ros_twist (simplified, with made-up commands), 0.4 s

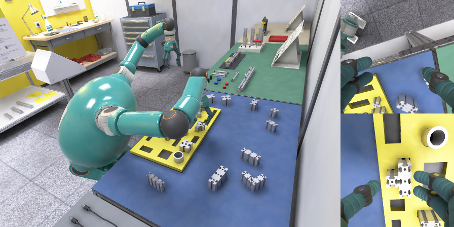R 488 -173 74, 0 1 -100, -81 58 0, 44, tips 0 -32 145, 12 30 146, -12 29 147. L 422 286 210, -1 0 -100, 84 54 -1, 67, tips 0 43 145, 12 -41 147, -12 -41 147. Base. Camera 317 -961 655, 3 84 -55, 99 -11 -11

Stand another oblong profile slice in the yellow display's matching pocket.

right_twist: {linear: {x: -0.003, y: -0.218, z: 0.052}, angular: {x: -0.01, y: 0.00, z: -0.15}}
right_gripper: {position: 0.046}
right_thumb: {thumb_x: 0.000, thumb_y: 0.000, thumb_z: 0.000}
right_index: {index_x: 0.000, index_y: 0.003, index_z: 0.000}
right_middle: {middle_x: 0.000, middle_y: 0.000, middle_z: 0.000}
left_twist: {linear: {x: 0.000, y: 0.000, z: 0.000}, angular: {x: 0.00, y: 0.00, z: 0.00}}
left_gripper: {position: 0.067}
left_thumb: {thumb_x: 0.000, thumb_y: 0.000, thumb_z: 0.000}
left_index: {index_x: 0.000, index_y: 0.000, index_z: 0.000}
left_middle: {middle_x: 0.000, middle_y: 0.000, middle_z: 0.000}
cmd_vel: {linear: {x: 0.000, y: 0.000}, angular: {z: 0.000}}
